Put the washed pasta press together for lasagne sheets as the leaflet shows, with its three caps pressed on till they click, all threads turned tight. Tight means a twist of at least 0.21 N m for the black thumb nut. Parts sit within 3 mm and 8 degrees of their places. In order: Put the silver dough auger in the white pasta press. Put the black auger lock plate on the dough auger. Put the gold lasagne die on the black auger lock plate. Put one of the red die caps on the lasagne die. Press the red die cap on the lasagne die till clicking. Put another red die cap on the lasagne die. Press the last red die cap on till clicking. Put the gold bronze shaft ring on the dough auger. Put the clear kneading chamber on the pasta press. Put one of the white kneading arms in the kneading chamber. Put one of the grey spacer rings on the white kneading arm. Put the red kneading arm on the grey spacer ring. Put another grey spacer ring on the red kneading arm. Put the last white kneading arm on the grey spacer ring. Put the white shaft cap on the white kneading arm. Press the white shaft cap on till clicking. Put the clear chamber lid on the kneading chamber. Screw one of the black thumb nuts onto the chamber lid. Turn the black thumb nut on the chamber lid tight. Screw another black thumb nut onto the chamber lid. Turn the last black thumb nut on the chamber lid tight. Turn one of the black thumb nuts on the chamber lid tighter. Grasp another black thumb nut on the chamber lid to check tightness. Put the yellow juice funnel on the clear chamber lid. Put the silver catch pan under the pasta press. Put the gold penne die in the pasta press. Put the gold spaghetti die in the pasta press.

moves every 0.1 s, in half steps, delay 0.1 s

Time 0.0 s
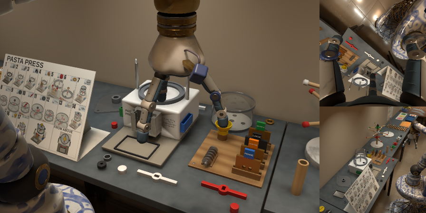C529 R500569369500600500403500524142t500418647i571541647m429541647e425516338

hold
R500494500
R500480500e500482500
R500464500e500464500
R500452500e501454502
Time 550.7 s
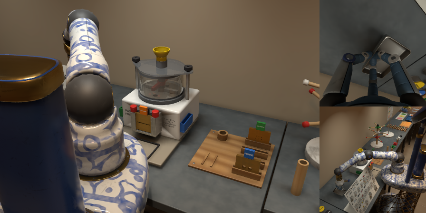C529 R410646556500600500411500546000t500491645i505504644m495504644e439551485

R563424464500532500500
R566424462500534500500
R569426462497536500500
R569428462497534500500
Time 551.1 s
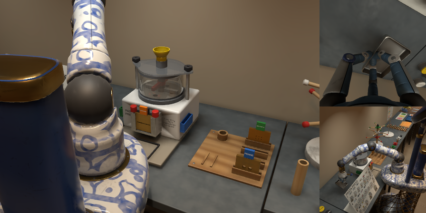C529 R422632550500600501423499563000t500491645i505504644m495504644e446536479

R569428462497534500500
R569428462500534500500
R569428462500534500500
R568432463499534498500
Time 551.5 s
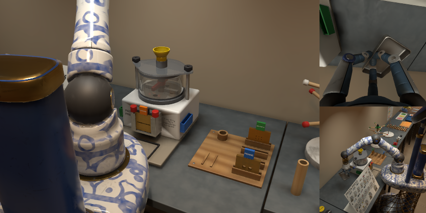C529 R436617542499600501441499581000t500491645i505504644m495504644e453521469

R558440468497530500500
R548452473497524500500
R534464482500516500500
R521478489500508500500
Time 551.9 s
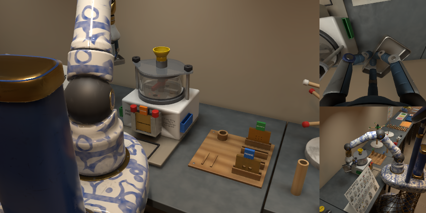C529 R448605535500600500459500591000t500491645i505504644m495504644e457513459

R511488494
hold
hold
hold
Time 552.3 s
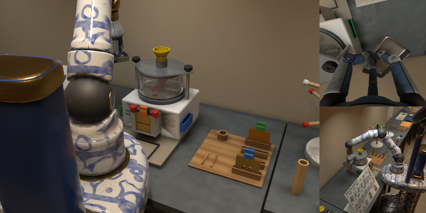C529 R452602533499600500463500593000t500491645i505504644m495504644e457511457

R500500500500502500500 B496501500
B486504500
B473509500
B462512500
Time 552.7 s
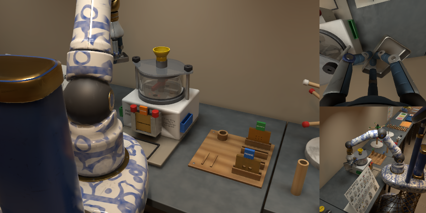C529 R450602531499600500463500593000t500491645i505504644m495504644e454511452

B458513500
R500498500 B460512500
B470510500
B484505500
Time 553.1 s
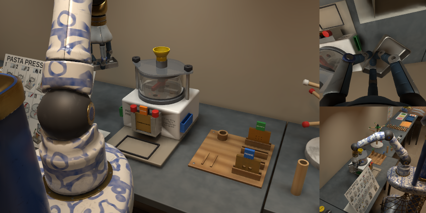C529 R441602517500600500463500593000t500491645i505504644m495504644e447511441

hold
hold
hold
hold
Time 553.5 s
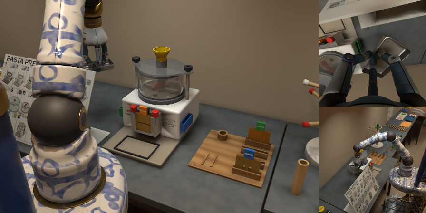C529 R440602514500600500463500593000t500491645i505504644m495504644e445511437

hold
hold
R506490495
R514480489
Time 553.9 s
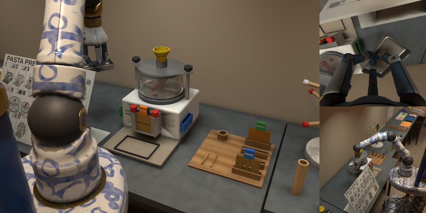C529 R439602513500600500463500593000t500491645i505504644m495504644e445511437

R527466476500506500500
R536456462500514500500
R543448444500520500500
R548446428500526500500
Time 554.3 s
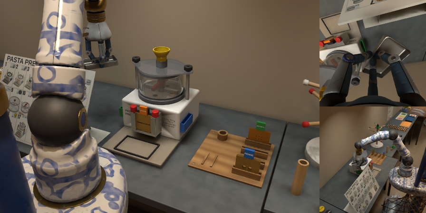C529 R446595507500600500470500595000t500491645i505504644m495504644e447505428

R547454416500528500500
R546468409499530498500
R542488404497530500500
R538508402497530500500
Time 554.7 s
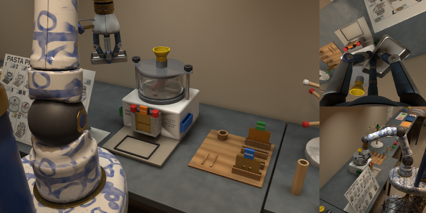C529 R455586490500600501490499599000t500491645i505504644m495504644e446497410

R535532405497530500500
R531550413499530498500
R526568425500530500500
R522580437498530501500
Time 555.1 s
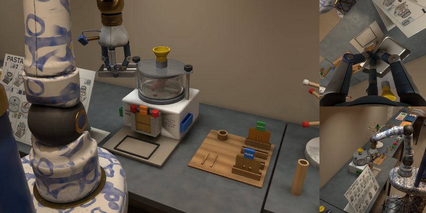C529 R462594471500600501512499599000t500491645i505504644m495504644e445495399

R519590450497528500500
R518598461499528498500
R514600469500528500500
R512600476500528500500
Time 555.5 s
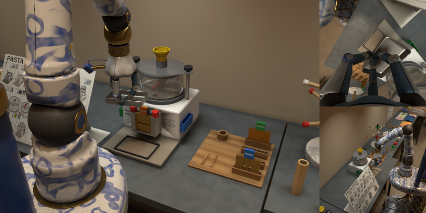C529 R466612461500600500530500595000t500491645i505504644m495504644e447496403

R509602483500524500500
R507598490502518499500
R504590495502510499500
R503578498
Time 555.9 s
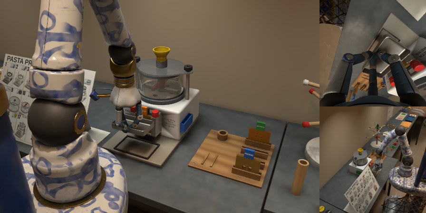C529 R468633458499600500546500589000t500491645i505504644m495504644e453501418

R502554499
R500532500
R500514500
R500504500
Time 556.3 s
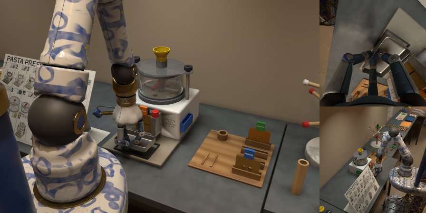C529 R469646457500600500547500588000t500491645i505504644m495504644e457507429

R500500500500500500500
hold
hold
R502500506
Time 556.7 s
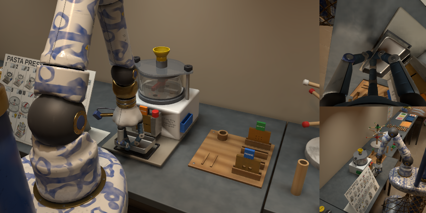C529 R468647457500600500547500588000t500491645i505504644m495504644e458508430

R504502512
R505504516501498502500
R504504515
R505506509
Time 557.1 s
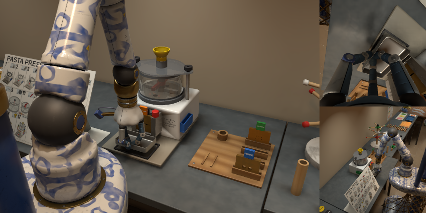C529 R469648460499600500546500589000t500491645i505504644m495504644e459509432

R502510503
R500514500
R500516500
R500514500
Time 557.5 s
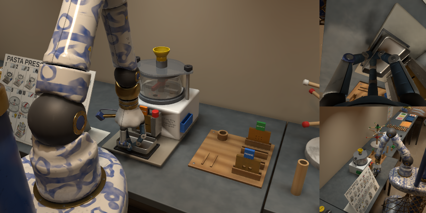C529 R470651461499600500546500589000t500491645i505504644m495504644e460511434

R499512498
R500506500
R500502500
hold
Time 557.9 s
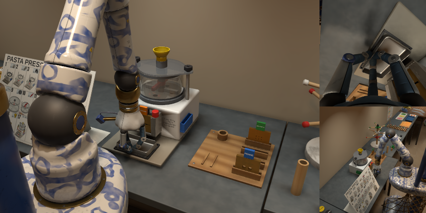C529 R470652460499600500546500589000t500491645i505504644m495504644e461512436

hold
Rt500513493i484490489m515491489
Rt500499500i499500500m501500500
Ri501500500m499500500
Rt500499499i501500499m499500499
R500496500t500499499i501500499m499500499
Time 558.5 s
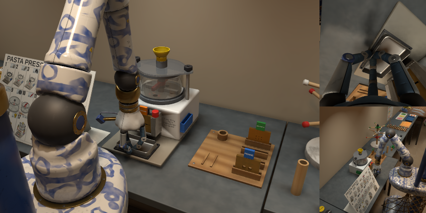C529 R470652460499600500546500589003t500488645i506505645m493505645e461512436

R500494500i501500499
R500486500
R503474498t500498500i502501500m498501500
R515464493501500502500t500493501i507504501m493504501
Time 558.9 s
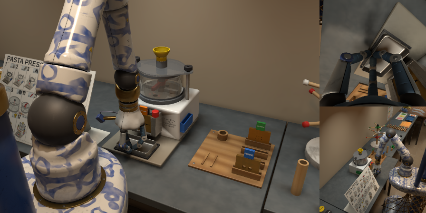C529 R470651460499600500546500589005t500487645i508505644m492505644e460511435

R533458490502500503500t500494501i508504502m492504502
R561458481503500508500t500496501i507503502
R586460474505500509500m496502502
R601464468505500509500t500499501
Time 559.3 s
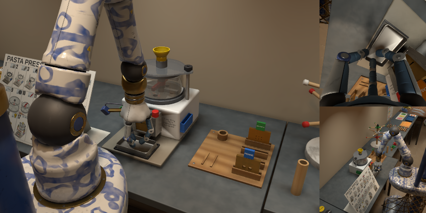C529 R479642457496600503546500589021t500481646i515509646m485509646e467506422

R606468467505500509500
R606472467505500509500
R606474467505500509500
R607474466505500509500i501501500
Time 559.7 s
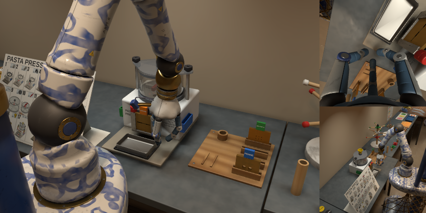C529 R498636451490599506546500589023t500480647i516509646m483510647e475506414

R607476466505500509500
R607478466505500509500
R607478466506502511500
R607478466506502508500
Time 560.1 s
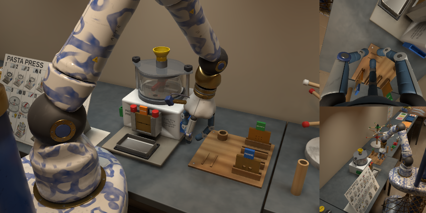C529 R520631444482598509546500589024t500480647i517510646m483510647e486509407

R607480466506500508500
R607482466505500509500
R607484466505500509500
R600488469505500506500
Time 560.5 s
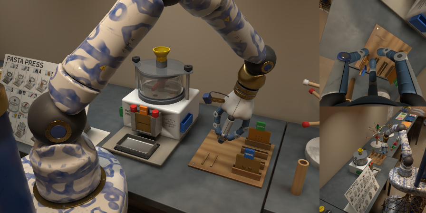C529 R542626437475596513547500588024t500480647i517510646m483510647e498518403

R585494473505500506500
R558502483504500505500
R535508490
R515508496
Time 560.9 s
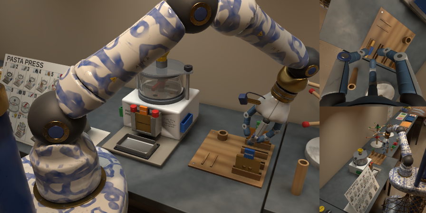C529 R561625431469594516546500589024t500480647i517510646m483510647e510531400

hold
hold
hold
R497510502
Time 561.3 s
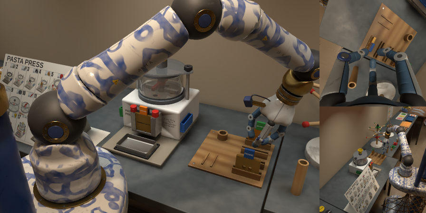C529 R562626431470594516546500589024t500480647i517510646m483510647e510531400

R494522505
R488536507
R483544508t500503500i498499500m502498500
R485542507t500505500i494496500m504497500
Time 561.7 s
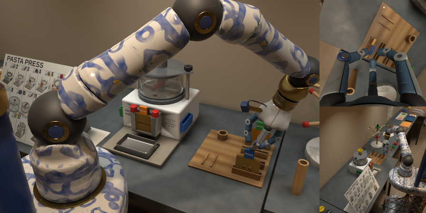C529 R560631432470594516546500589024t500480647i517510646m483510647e511532401

R491530505t500505500i492495500m505497500
R495516504t500505500i496497500m505497500
R498504501t500505500i496497500m505497500
Rt500510495i488493493m512493493
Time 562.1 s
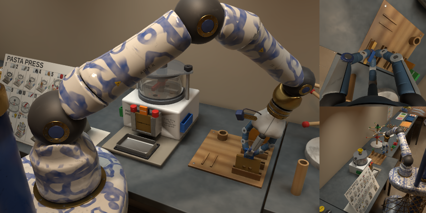C529 R558637433470594516546500589011t500486647i511507647m488507647e512534402

Rt500520488i477486482m523486482
Rt500528480i470481471m530481471
Ri475481476m525482476
R500492500t500528481i475481477m525481477
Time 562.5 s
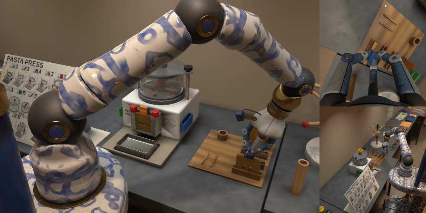C529 R558637433470594516546500589002t500488646i505506643m494506644e512534402

R500488500t500527482i473481475m527482475
R500484500
R500484500
hold
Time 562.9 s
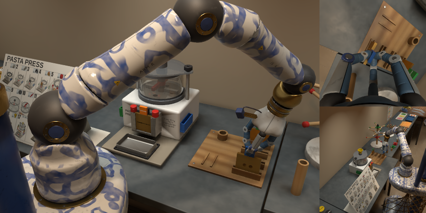C529 R558635433470594516546500589002t500488646i505506644m494506644e511533401

R500494500
hold
hold
R500486500
R500474500500502500500
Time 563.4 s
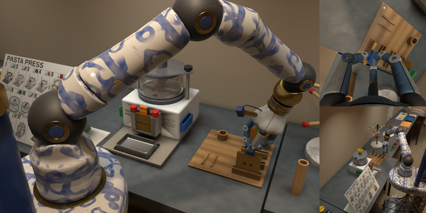C529 R558633433470594516546500589002t500488646i505506644m494506644e511532401

R495462506499510498500
R487456515496520498500
R472448532493536498500
R459446549491550495500
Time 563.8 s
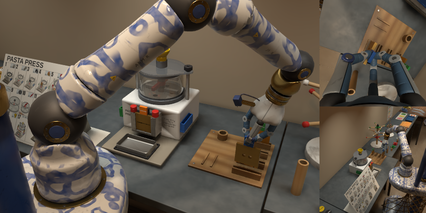C529 R556626435473595517555501583002t500488646i505506644m494506644e507528402

R448446563492562493500
R440446573492570493500
R437448576496572495500
R438452578499572496500
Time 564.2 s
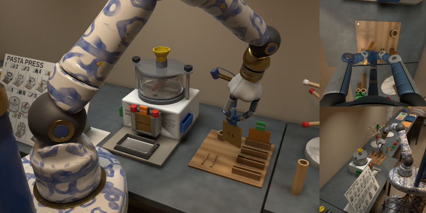C529 R546615449487597521587501549002t500488646i505506644m494506644e492514407

R437454576502572496500
R436456577503572498500
R435458580506572498500
R437462579509570498500
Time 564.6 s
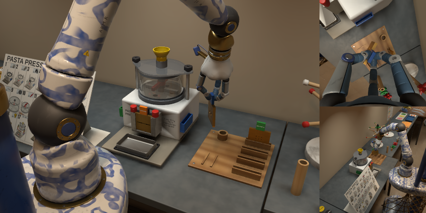C529 R531605468505596527600497493002t500488646i505506644m494506644e471503411

R446470567512562499500
R454480555512550499500
R469494539508534501500
R483504523506520501500
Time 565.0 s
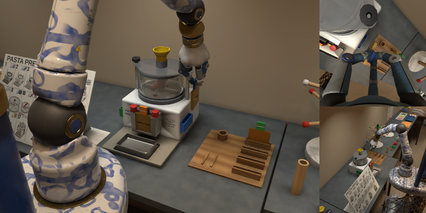C529 R523601479515594530592498460002t500488646i505506644m494506644e462501412

R492504509
R497500502500502500500
hold
hold
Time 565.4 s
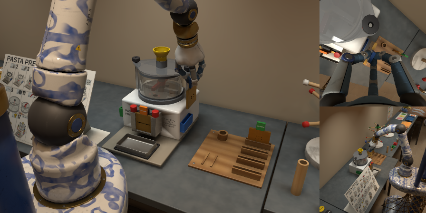C529 R521602481517594530589499454002t500488646i505506644m494506644e461501413

R494502502
R488508507500500503500
R486520511
R489532509500498503500
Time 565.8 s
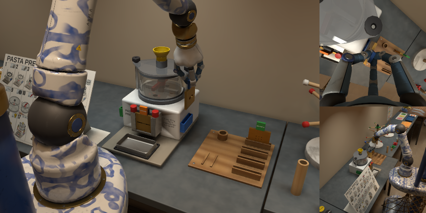C529 R519604483516594530589500454002t500488646i505506644m494506644e461501415

R494544505
R496550501
R499544498
R499532498
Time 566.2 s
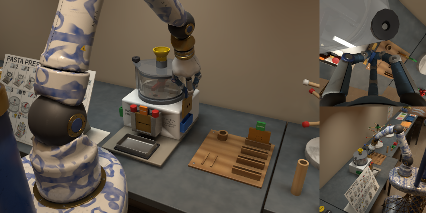C529 R518613483515594530589500455002t500488646i505506644m494506644e464503418

R500522500
R500518500
hold
hold
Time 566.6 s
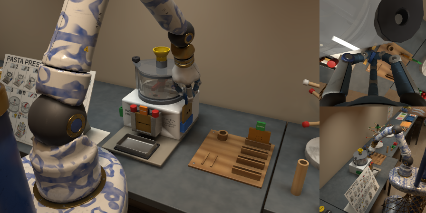C529 R518618483515594530589500455002t500488646i505506644m494506644e466505421

hold
R499510498
R499520498
R500524500
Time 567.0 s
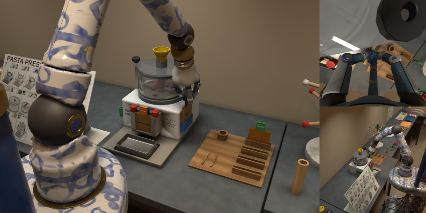C529 R518620483515594530589500455002t500488646i505506644m494506644e467505421

R500524500t500521487i479485482m522485482
R500516500t500507496i492494495m508495495
Rt500499500i501500500m499500500
Rt500499500i501501500m499501500
